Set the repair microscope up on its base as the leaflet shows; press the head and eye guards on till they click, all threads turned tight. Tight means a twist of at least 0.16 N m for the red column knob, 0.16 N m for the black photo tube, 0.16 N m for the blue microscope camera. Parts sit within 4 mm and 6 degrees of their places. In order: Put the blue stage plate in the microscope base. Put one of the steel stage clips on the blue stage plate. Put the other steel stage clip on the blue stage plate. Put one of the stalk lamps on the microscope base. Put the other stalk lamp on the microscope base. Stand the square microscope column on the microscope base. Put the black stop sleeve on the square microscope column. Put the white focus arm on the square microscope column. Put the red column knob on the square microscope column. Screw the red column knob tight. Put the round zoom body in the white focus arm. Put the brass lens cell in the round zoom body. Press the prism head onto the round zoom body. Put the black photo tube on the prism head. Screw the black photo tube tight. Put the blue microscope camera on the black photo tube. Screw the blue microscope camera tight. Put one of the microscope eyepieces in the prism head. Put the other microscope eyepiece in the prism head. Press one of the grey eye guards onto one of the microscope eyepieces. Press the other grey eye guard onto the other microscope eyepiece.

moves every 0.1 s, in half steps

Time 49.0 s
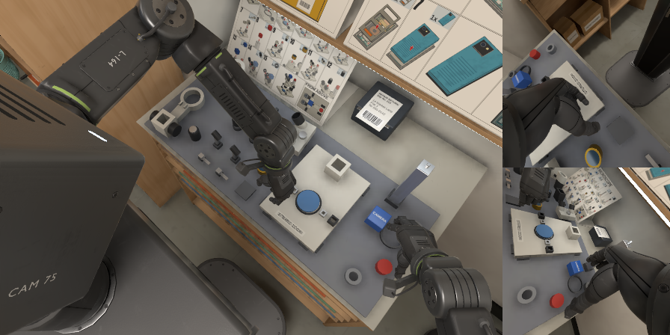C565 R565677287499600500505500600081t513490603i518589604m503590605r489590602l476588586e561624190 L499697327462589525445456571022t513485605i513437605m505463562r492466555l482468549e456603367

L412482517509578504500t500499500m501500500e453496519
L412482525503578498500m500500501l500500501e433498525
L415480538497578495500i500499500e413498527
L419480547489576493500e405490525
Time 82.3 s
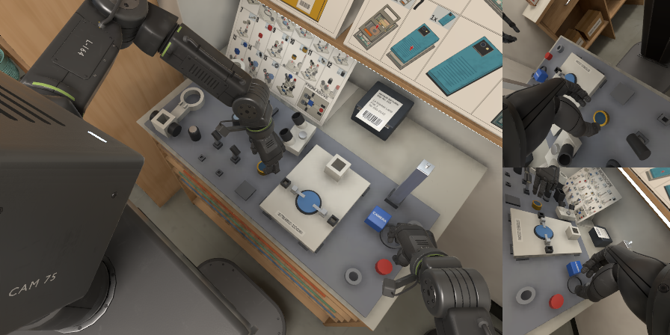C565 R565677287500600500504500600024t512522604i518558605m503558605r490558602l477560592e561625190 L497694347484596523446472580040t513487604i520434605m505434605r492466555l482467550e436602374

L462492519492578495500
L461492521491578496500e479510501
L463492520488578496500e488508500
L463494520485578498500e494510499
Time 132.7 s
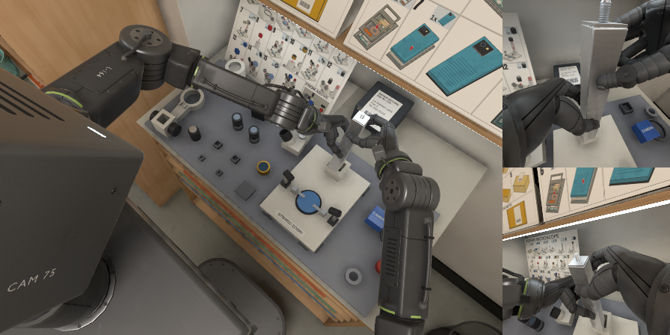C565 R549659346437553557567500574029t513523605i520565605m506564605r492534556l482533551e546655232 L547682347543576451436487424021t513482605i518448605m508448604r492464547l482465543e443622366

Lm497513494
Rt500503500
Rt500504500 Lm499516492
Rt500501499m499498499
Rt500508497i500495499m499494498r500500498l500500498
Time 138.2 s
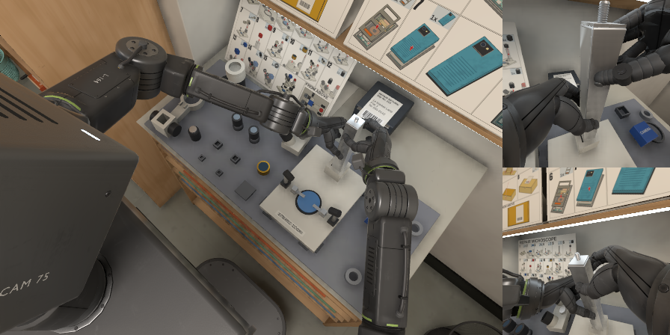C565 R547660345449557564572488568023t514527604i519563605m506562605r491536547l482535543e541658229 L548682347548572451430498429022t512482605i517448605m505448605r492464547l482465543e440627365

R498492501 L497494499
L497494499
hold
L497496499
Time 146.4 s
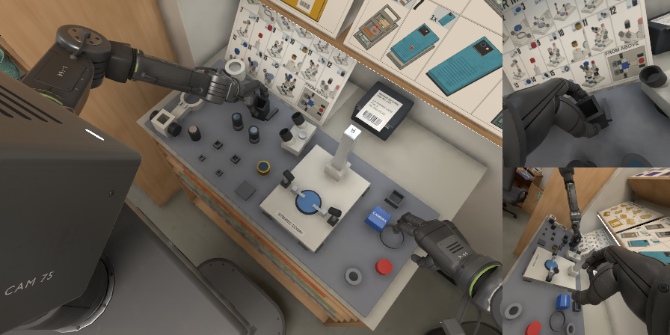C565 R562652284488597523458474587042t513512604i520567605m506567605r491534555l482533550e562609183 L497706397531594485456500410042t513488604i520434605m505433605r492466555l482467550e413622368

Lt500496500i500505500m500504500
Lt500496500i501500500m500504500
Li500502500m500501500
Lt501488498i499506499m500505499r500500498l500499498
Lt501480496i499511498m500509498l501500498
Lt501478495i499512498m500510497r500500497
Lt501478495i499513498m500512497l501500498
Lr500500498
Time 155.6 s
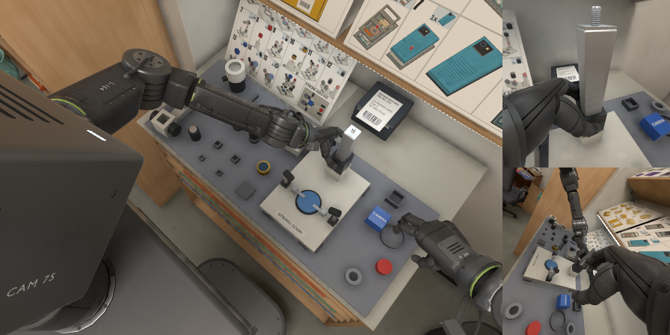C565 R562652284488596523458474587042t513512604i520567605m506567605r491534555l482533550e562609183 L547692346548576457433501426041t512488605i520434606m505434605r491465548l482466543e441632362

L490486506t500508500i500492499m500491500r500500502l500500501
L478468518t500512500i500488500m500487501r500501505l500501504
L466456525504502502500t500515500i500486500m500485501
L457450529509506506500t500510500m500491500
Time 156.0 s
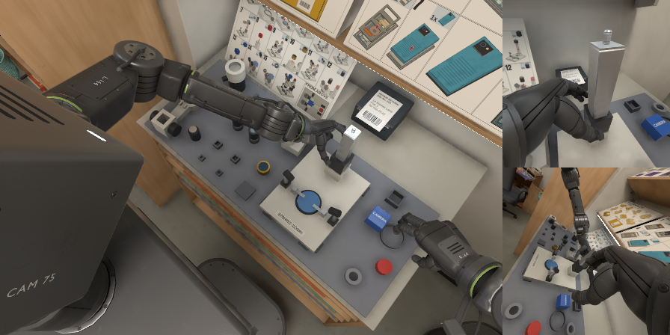C565 R562652284488596523458474587042t513512604i520567605m506567605r491534555l482533550e562609183 L543687349548577458433501426068t512501605i520420606m505420606r491466552l482467547e438629364

L449456529521514515500r500500502
L438470526538524528500r500500502l500500501e488414538
L430486524551532537500l500500501e500406535
L425496523555538544500r500500502l500500501
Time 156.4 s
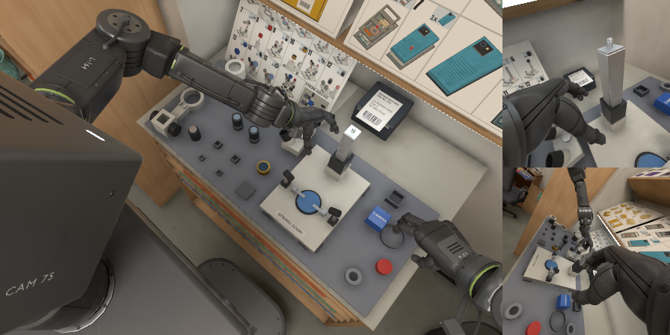C565 R562652284488596523458474587042t513512604i520567605m506567605r491534555l482533550e562610183 L533683354530591471423505437073t512504605i520417606m505418605r491466554l482467548e434617371

L424500521555542548500l501500501
L421504520552546550500l501500501
L421506520547548553500l501500501
L420508519543550556500l500500501
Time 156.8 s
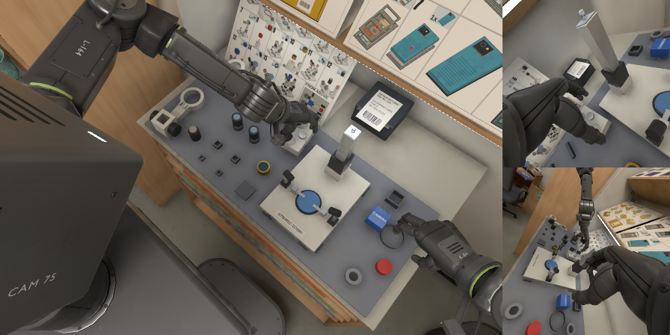C565 R562652284488596523458474587042t513512604i520567605m506567605r491534555l482533550e562610183 L519684359499600496409497459073t512504605i520417606m505418605r491466555l482467549e436603373

L421508520539554556500
L420510519536556558500e516464500
L421512520531558558500e503482501
L418514520524558558500e500496500
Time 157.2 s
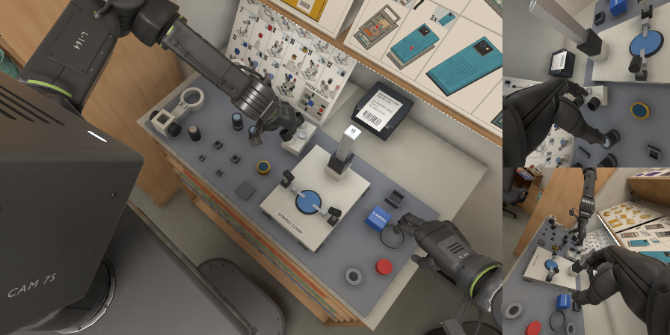C565 R562652284488596523458474587042t513512604i520567605m506567605r491534555l482533550e562609183 L507685362473594519404476484073t512504605i520417606m505418605r491466555l482467550e438596374

L418514520519560558500e496504500
L415514519512562558500e491510501
L415514519508562559500e487516501
L414514520502564557500e487512501
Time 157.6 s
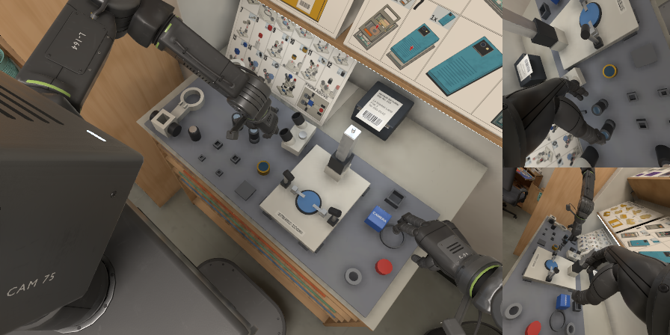C565 R562652284488596523458474587042t513512604i520567605m506567605r491534555l482533550e562610183 L491688367453577543420443516073t512504605i520417606m505418605r491466555l482467550e436597374

L414514520497564556500e482514502
L412514521488564554500e482508502
L412514521483564553500e482506502
L410514522477564551500e487500501
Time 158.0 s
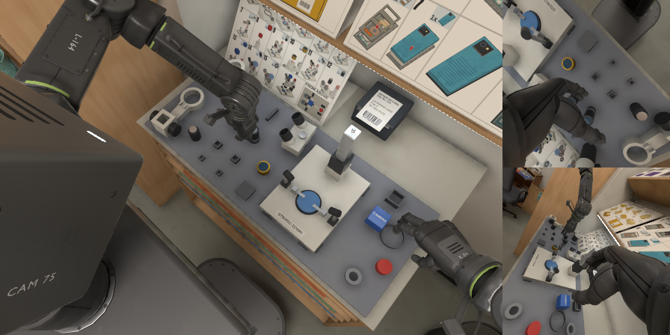C565 R562652284488596523458474587042t513512604i520567605m506567605r491534555l482533550e562610183 L476690371450565557452424545073t512504605i520417606m505418605r491466555l482467550e432598375

L409512523471564548500
L410512525466564544500
L408510526461562540500
L410510525455562537500
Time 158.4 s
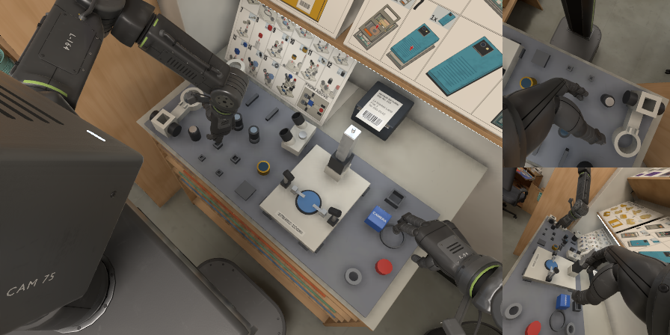C565 R562652284488596523458474587042t513512604i520567605m506567605r491534555l482533550e562610183 L461692376456565562493429570073t512504605i520417606m505418605r491466555l482467550e428598375

L409510528449560531500
L409510528444558527500
L409508528441556522500
L409508528438554517500
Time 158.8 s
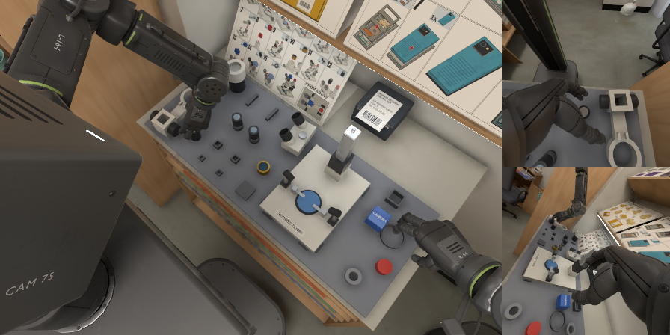C565 R562652284488596523458474587042t513512604i520567605m506567605r491534555l482533550e562610183 L446694381465578552530456585073t512504605i520417606m505418605r491466555l482467550e420599375

L410508529435550509500e457504496
L412508528435548505500e465504496
L421508527439542500500e475504497
L434506522447534497500e485508498
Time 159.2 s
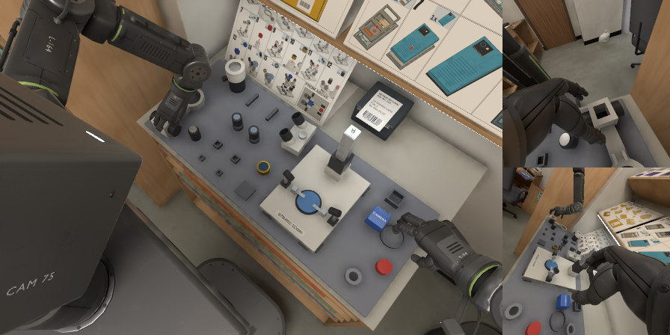C565 R562652284488597523458474587042t513512604i520567605m506567605r491534555l482533550e562610183 L433696385474592528554490584073t512504605i520417606m505418605r491466555l482467550e413599374

L453504515462522495500e489504497
L474502507480512498500e497506499
L489500502
L497498499498502501500
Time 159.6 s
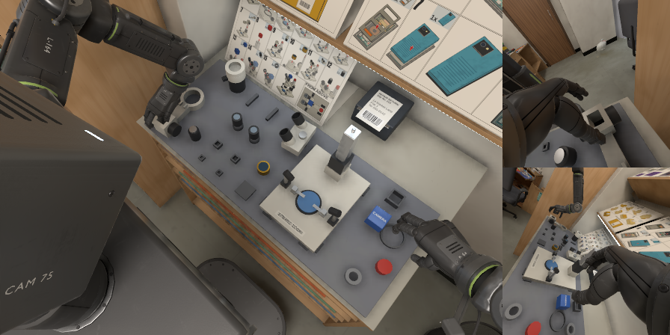C565 R562652284488597523458474587042t513512604i520567605m506567605r491534555l482533550e562610183 L428696386477596518560499580073t512504605i520417606m505418605r491466555l482467550e412600374

hold
hold
hold
L497500499
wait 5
L501500497
hold
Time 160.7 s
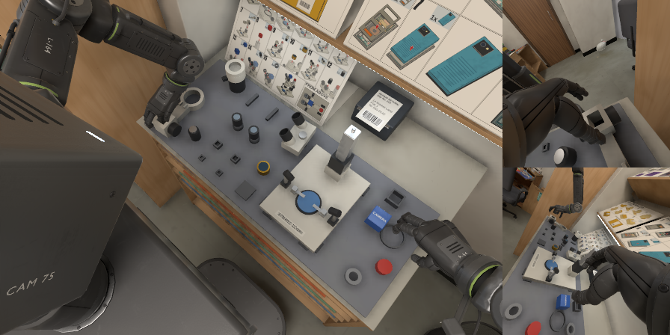C565 R562652284488597523458474587042t513512604i520567605m506567605r491534555l482533550e562610183 L428696386476596518560500580073t512504605i520417606m505418605r491466555l482467550e412600374

hold
hold
L502524499t500498500i500501500m500503500
L502548499t500496500i500503500m500505500
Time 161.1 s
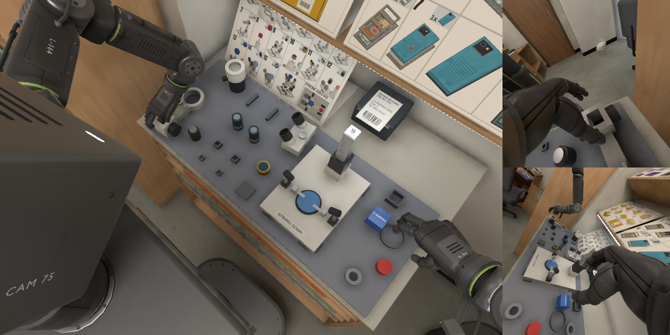C565 R562652284488597523458474587042t513512604i520567605m506567605r491534555l482533550e562610183 L429698386476596518560500580071t512503605i520418606m505419605r491466555l482467550e412601374

L501560497m500505500
L501554497t500497500i500503500m500505500
L499534498t500497500i500503500m500505500
L499516498t500497500m500505500
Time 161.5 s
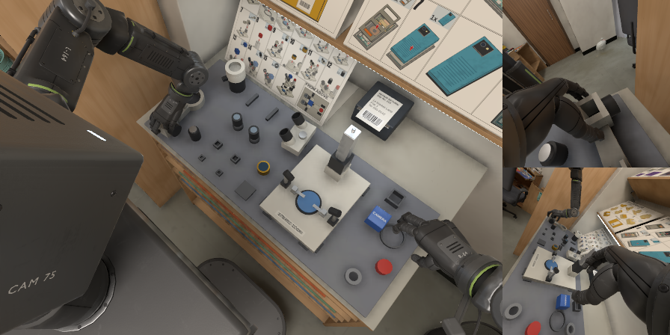C565 R562652284488597523458474587042t513512604i520567605m506567605r491534555l482533550e562610183 L429707386476596518560500580062t513498605i520422606m505426605r491466555l482467550e417607374

Lt500497500i500503500m500505500
Lt500497500i500503500m500505500
Lt500497500m500505500
Lt500497500i500503500m500501500
Lt500497500i500503500m500499500
Lt500497500m500499500
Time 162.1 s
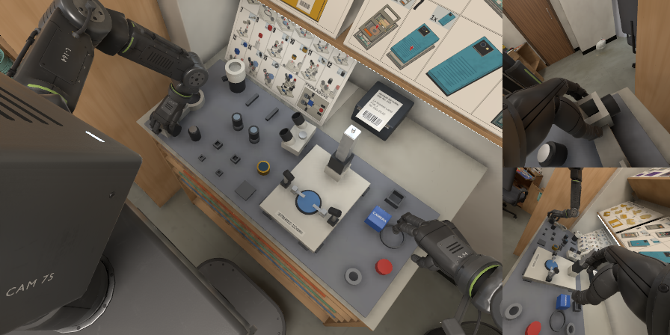C565 R562652284488597523458474587042t513512604i520567605m506567605r491534555l482533550e562610183 L429707386476596518560500580053t513494605i520427606m505429605r491466555l482467550e417608373

Lt500497500i500503500
Lt500496500i500503500
hold
Lt500496500i500499500
Lt500494499i500502499m500504499
Lt501480497i499509499m500511498r500500498l500500499
Lt503467491i499517498m500517496l501500498
Lt503464489i499518497m500518495r500500497
Lt504463488i499520497m499520495l501499498
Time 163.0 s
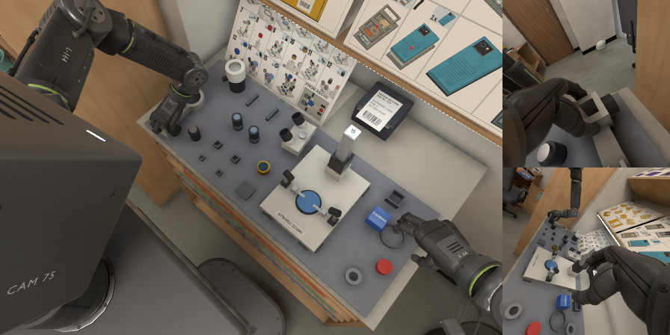C565 R562652284488597523458474587042t513512604i520567605m506567605r491534555l482533550e562610183 L429707386476596518560500580045t513488604i520430605m505430605r491466554l482467548e417608373

Lr500500498l501500498
Lm499520495r500500498l500500498
Lr500500498l500500498
L499498498499500498500
Lr500500498l500500498
hold
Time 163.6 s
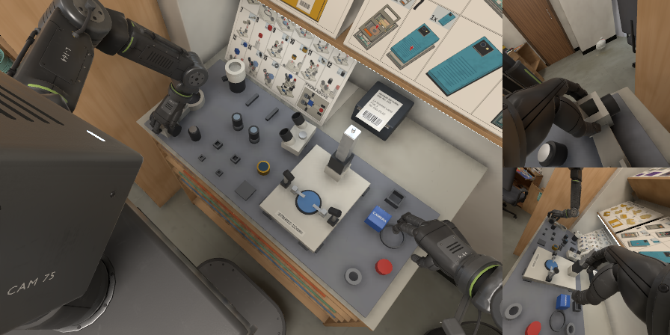C565 R562652284488597523458474587042t513512604i520567605m506567605r491534555l482533550e562610183 L429707386477596517560500580044t513488605i520431605m505431605r492466550l482467545e417607373

L499494498502498499500
L501474497505492497500t503463487r500499498l500499499
L504446495510482494500e466458502
L515416491518466491500e445440498
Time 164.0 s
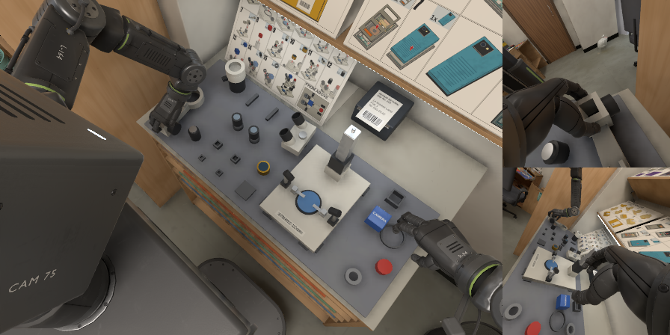C565 R562652284488597523458474587042t513512604i520567605m506567605r491534555l482533550e562610183 L429704386478596519556497583044t512488605i520431605m505431605r492466548l482466543e414605374

L530396484526452489500e436434495
L550386479532440487500e438436491
L569386474536434490500
L586392468536430494500
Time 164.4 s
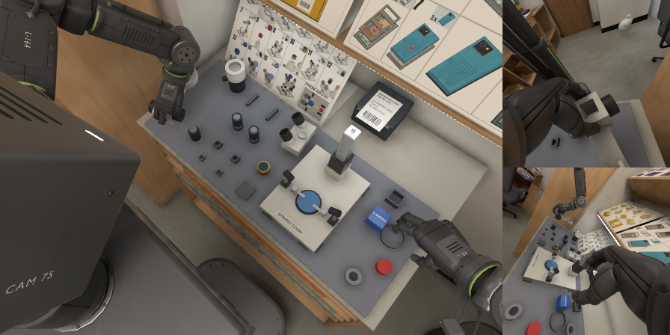C565 R562652284488597523458474587042t513512604i520567605m506567605r491534555l482533550e562610183 L435688384477594527533481593044t511488605i520431605m505431605r492466548l482466543e404594372

L598400465534428498500
L606408463530426503500
L611414463526426505500t506463487r500499499l500499499e551464511
L615422462520424506500e573460512
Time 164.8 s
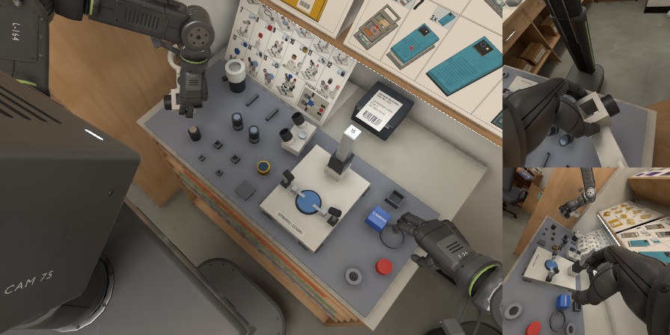C565 R562652284488597523458474587042t513512604i520567605m506567605r491534555l482533550e562610183 L453670378463587532488461591044t511488605i520431605m505430605r492465548l482466543e406587373

L618426463516424507500
L620430462511422507500
L622432463508420505500
L622438463504418502500
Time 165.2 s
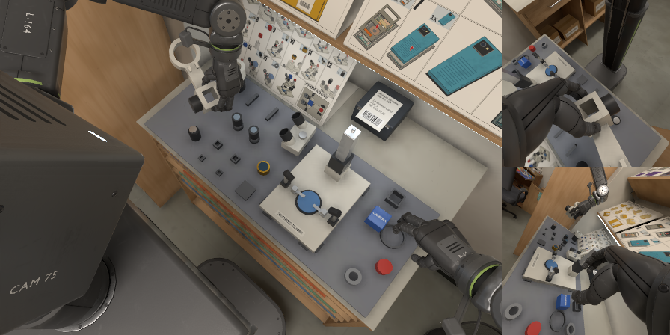C565 R562652284488597523458474587042t513512604i520567605m506567605r491534555l482533550e562610183 L470660372449583521456454577044t513488605i520431605m505431605r492465547l482465542e419581374

L624442464501418497500e571472497
L622448465498418492500e562474495
L619452465495418489500
L616458464495418484500
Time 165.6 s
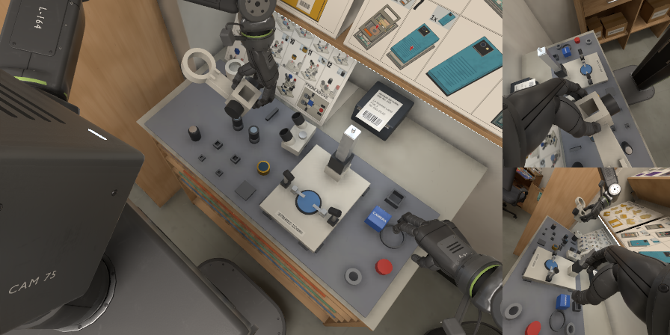C565 R562652284488597523458474587042t513512604i520567605m506567605r491534555l482533550e562609183 L491650365446584496425454548044t513488605i520431605m505431605r492465547l482465542e430577373

L614462463496418482500
L612468464497418476500e531474490
L607474465500420474500
L605478464504422472500
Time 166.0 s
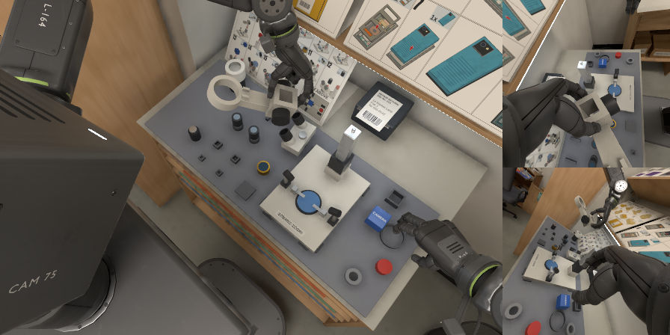C565 R562652284488597523458474587042t513512604i520567605m506567605r491534555l482533550e562609183 L513645358467589470406466502044t513488605i520431605m505431605r492465547l482465542e435573372

L605480464507422470500e545466482
L602482463512422469500e553470479
L600486460513424468500e562482479
L596488458514428470500e573494477
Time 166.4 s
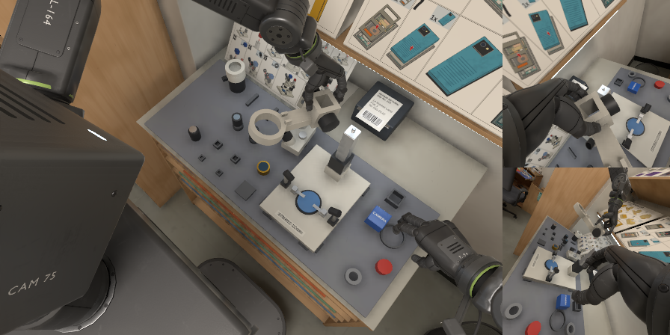C565 R562652284488597523458474587042t513512604i520567605m506567605r491534555l482533550e562609183 L529643353492594467409480463044t513488605i520431605m505431605r492465547l482465542e443567368

L590492459516434472500
L572504468514446477500
L551520476512460481500
L527532486
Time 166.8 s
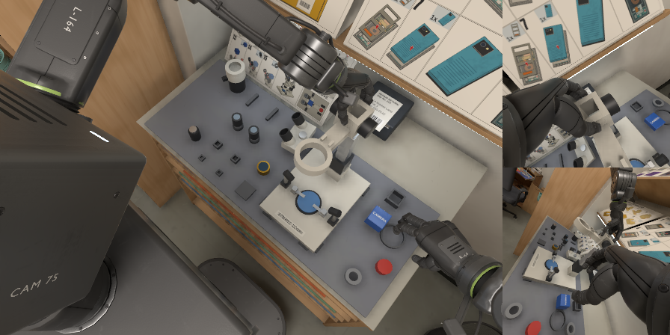C565 R562652284488597523458474587042t513512604i520567605m506567605r491534555l482533550e562609183 L544643347516596476427496432044t514488605i520431605m505431605r492465547l482465542e455569364

L510536494503490493500
L502526499
L497512499
Lt503463487r500499500
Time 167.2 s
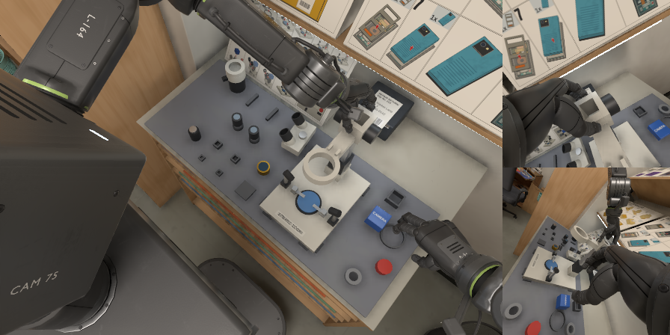C565 R562652284488597523458474587042t513512604i520567605m506567605r491534555l482533550e562609183 L547649346522595480432500427044t514488605i520431605m505431605r492465547l482465542e458573364

hold
hold
hold
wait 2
L494496501
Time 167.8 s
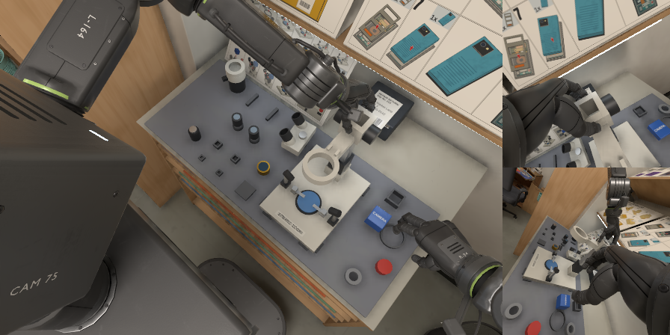C565 R562652284488597523458474587042t513512604i520567605m506567605r491534555l482533550e562609183 L547649346522595480432500427044t513488605i520431605m505431605r492464547l482465542e458574364

hold
hold
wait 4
L496500498498498501500
L496500498497498502500
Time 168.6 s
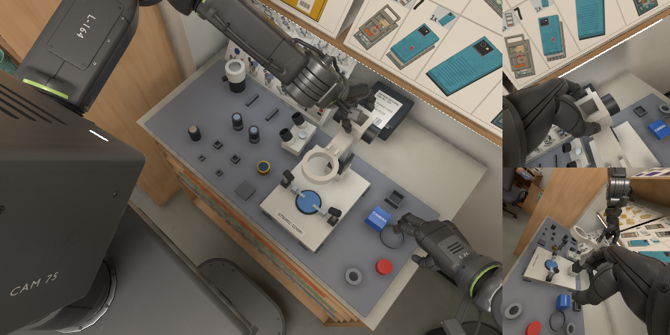C565 R562652284488596523458474587042t513512604i520567605m506567605r491534555l482533550e562609183 L547649346522595480432500427044t513488605i520431605m505431605r492464547l482465542e458574364

L496502498
L497502499
L496504500
L496504500
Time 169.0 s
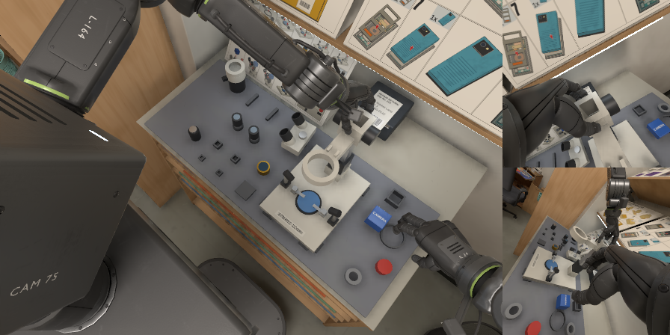C565 R562652284488596523458474587042t513512604i520567605m506567605r491534555l482533550e562609183 L547650346521595479432499426044t513488605i520431605m505431605r492464547l482465542e459574364

L496504500
L496504500
L496504498
L496506498
